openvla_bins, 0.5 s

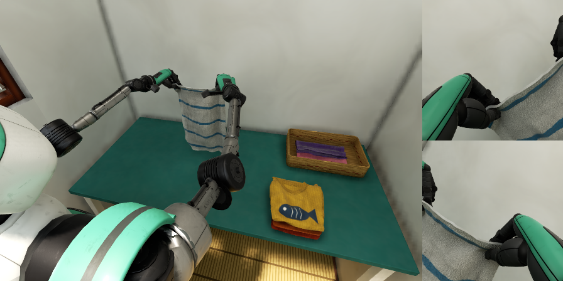R 29 -227 953, -19 15 97, -4 -99 15, 0, tips 13 40 126, 19 54 126, 4 52 127, -13 47 122, -27 49 110. L -154 -261 1006, 53 26 80, -41 91 -3, 0, tips 15 -40 125, 25 -49 125, 3 -49 126, -12 -47 122, -27 -49 110. Base. Camera 1651, -4 -78 -62

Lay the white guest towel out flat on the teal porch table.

131 131 142 134 128 128 0 128 128 128 128 128 128 128 128 128 128 128 128 128 128 128 131 131 142 133 129 125 0 128 128 128 128 128 128 128 128 128 128 128 128 128 128 128 128 128 128
